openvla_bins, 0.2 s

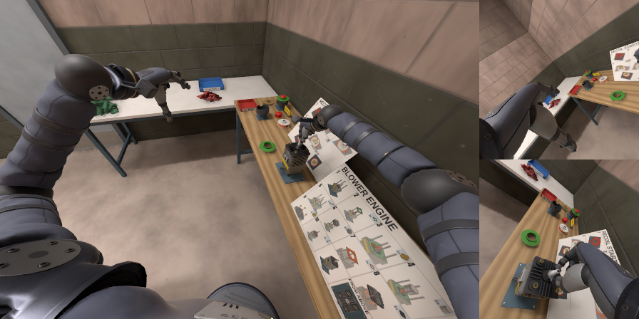R 285 -89 738, 1 67 74, 2 -74 67, 4, tips 17 34 125, 16 61 126, 6 45 69, -10 42 62, -22 41 55. L -188 -176 483, 17 29 94, -32 92 -23, 96, tips 15 13 123, 24 -106 124, 6 -106 126, -10 -40 66, -22 -39 60. Base. Camera 1554, 0 -69 -72

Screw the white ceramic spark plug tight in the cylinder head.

128 128 128 128 128 128 8 122 131 128 134 126 128 128 128 128 128 128 128 128 128 128 128 128 128 128 128 128 255 128 128 128 128 128 128 128 128 128 128 128 128 128 128 128 128 128 128
